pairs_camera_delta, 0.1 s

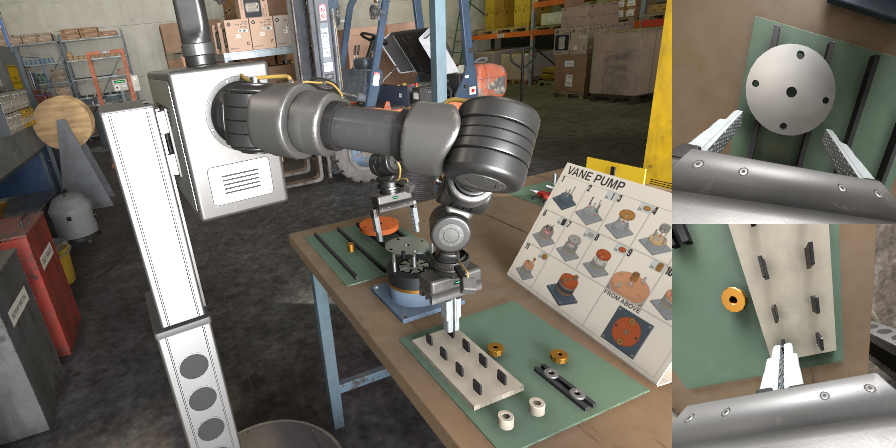R 228 198 904, 11 92 36, -93 23 -30, 3. L 183 26 1344, 19 97 14, -93 23 -30, 110. Base. Camera 575, -11 -92 -37

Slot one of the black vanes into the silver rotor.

R: position x=-1 y=-7 z=-3 grip=-3 | base forward=+0 left=+0 turn_left=+0.0
